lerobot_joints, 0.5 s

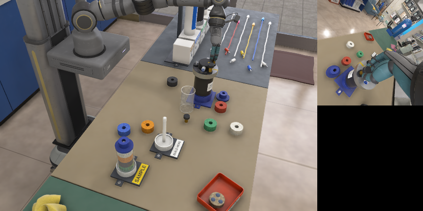R joints -32 74 -76 33 33 90 80, 627 38 201, -1 0 -100, 15 -99 0, 18, tips 14 24 104, 17 56 105, 3 53 105. Torso joints 520. Base. Camera 783 -994 830, -27 70 -66, 93 37 1
{"j1.pos": -32.2, "j2.pos": 74.2, "j3.pos": -76.0, "j4.pos": 32.8, "j5.pos": 33.1, "j6.pos": 90.0, "j7.pos": 79.6, "grip.pos": 22, "thumb_x.pos": 13.6, "thumb_y.pos": 24.3, "thumb_z.pos": 104.2, "index_x.pos": 17.3, "index_y.pos": 55.5, "index_z.pos": 105.1, "middle_x.pos": 3.0, "middle_y.pos": 53.3, "middle_z.pos": 105.4, "t1.pos": 520.4, "forward.pos": 0.0, "left.pos": 0.0, "turn_left.pos": 0.0}

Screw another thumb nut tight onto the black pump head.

{"j1.pos": -35.4, "j2.pos": 72.9, "j3.pos": -76.1, "j4.pos": 38.9, "j5.pos": 32.8, "j6.pos": 85.7, "j7.pos": 75.6, "grip.pos": 28, "thumb_x.pos": 13.7, "thumb_y.pos": 21.3, "thumb_z.pos": 104.3, "index_x.pos": 17.7, "index_y.pos": 58.4, "index_z.pos": 105.1, "middle_x.pos": 3.3, "middle_y.pos": 56.5, "middle_z.pos": 105.5, "t1.pos": 520.3, "forward.pos": 0.0, "left.pos": 0.1, "turn_left.pos": 0.0}
